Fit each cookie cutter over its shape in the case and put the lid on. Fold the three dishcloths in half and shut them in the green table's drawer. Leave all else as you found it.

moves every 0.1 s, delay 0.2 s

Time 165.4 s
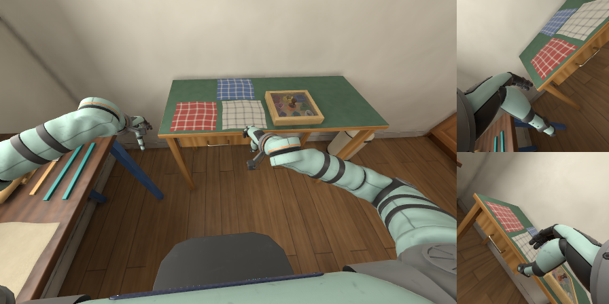C554 R523608337489594533470465589044t513511604i518568605m503568605e605591279 L431604341501600500507500400081t513510603i518411604m503410605e379563266 E495550

hold
hold
hold
hold
R500502499e497510497 L500502499e501504502
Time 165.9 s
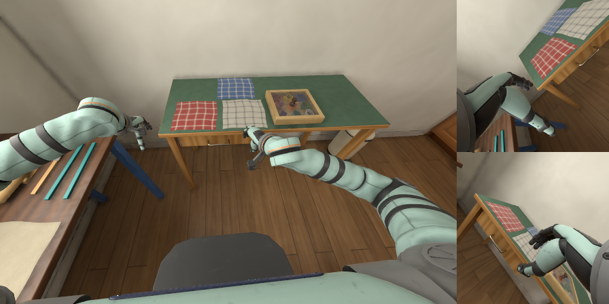C554 R523608336489594533470466589044t513511604i518568605m503568605e604591277 L430604340500600500507500400081t513510603i518411604m503410605e378563264 E495550

R501509500e493524494 L501509500e500510503
R501516500e491535493 L501516500e499517503
R500521500500500500500e490540492 L501521500e498521503
R500525500e490541491 L500525500499500500500e498524503
R500524499500500500500e491538492 L500524499e498523503
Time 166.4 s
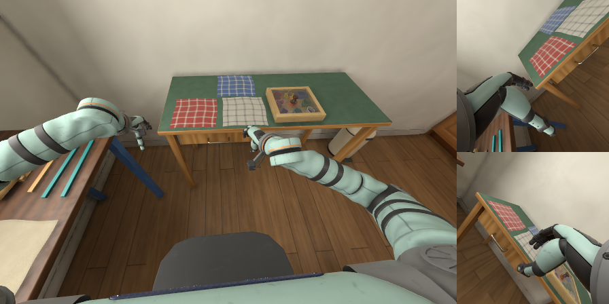C555 R523608334489594532470466589044t513511604i518568605m503568605e601599273 L431604339500600500507500400081t513510603i518411604m503410605e378564264 E495550

R500520498e492533496 L500520498e498521503
R501518499e493531498 L500517499e497519503
R501518499e492532498 L501518499e497520504
R500520499e492533497 L501519499e497521504
R500519499e491532498 L500518500e497520504
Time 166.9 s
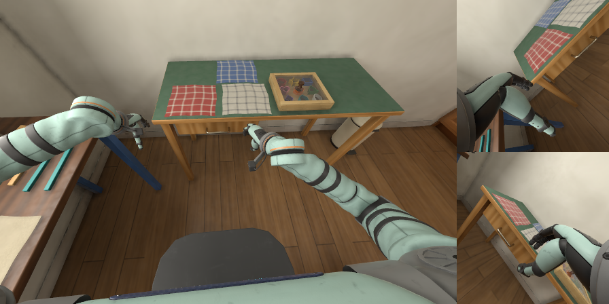C557 R523608329489594532470466589044t513511604i518568605m503568605e597605264 L431604333500600499507499400081t513510603i518411604m503410605e377563260 E495550

R500518499e491532498 L500518499e497520505
R501517499e490533498 L501517499e497519505
R501518499e488534497 L501517499e497519505
R500517499e485535496 L501516499e496519505
R500512499e483535499 L500511499501500500500e496515505
